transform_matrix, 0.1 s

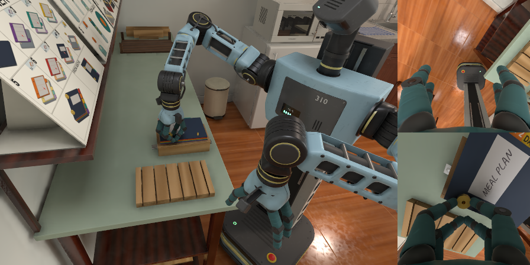R 415 -315 887, -1 0 -100, -100 7 1, 19, tips 18 -17 130, 19 17 131, -19 6 127, -19 -6 128. L 500 114 982, 0 0 -100, 0 -100 0, 112, tips 19 66 131, 19 -66 131, -19 -66 131, -19 66 131. Base. Camera 816 231 1449, -55 -56 -62, -74 67 6
right matrix: -0.068 -0.998 -0.007 0.415 -0.998 0.068 -0.002 -0.315 0.002 0.007 -1.000 0.887; gripper: 0.019; thumb: 0.018 -0.017 0.130; index: 0.019 0.017 0.131; middle: -0.019 0.006 0.127; ring: -0.019 -0.006 0.128
left matrix: 1.000 0.000 -0.002 0.500 0.000 -1.000 0.002 0.114 -0.002 -0.002 -1.000 0.982; gripper: 0.112; thumb: 0.019 0.066 0.131; index: 0.019 -0.066 0.131; middle: -0.019 -0.066 0.131; ring: -0.019 0.066 0.131
base: 0.000 0.000 0.000

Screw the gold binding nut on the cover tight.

right matrix: -0.648 -0.762 0.000 0.426 -0.762 0.648 0.002 -0.320 -0.002 0.001 -1.000 0.887; gripper: 0.004; thumb: 0.018 -0.006 0.127; index: 0.019 0.000 0.124; middle: -0.019 -0.001 0.125; ring: -0.019 0.001 0.125
left matrix: 1.000 0.000 -0.002 0.500 0.000 -1.000 0.001 0.114 -0.002 -0.001 -1.000 0.982
